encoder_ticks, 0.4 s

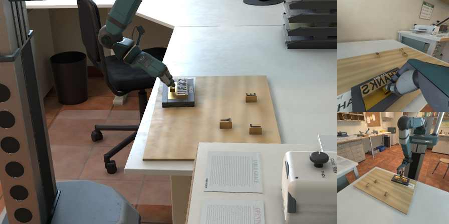R joints 17 82 129 -82 51, 420 -71 54, 50 34 -80, 57 -82 0, 0, tips 17 41 124, 17 51 126, 7 43 70. Torso joints 772. Base. Camera 452 -1701 732, -2 90 -43, 100 1 -4
2238,2983,3514,1121,2631,0,17,41,124,17,51,126,7,43,70,772,0,0,2048

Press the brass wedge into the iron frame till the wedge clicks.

2243,2913,3568,1161,2633,11,15,25,124,15,69,127,7,43,73,772,0,0,2048
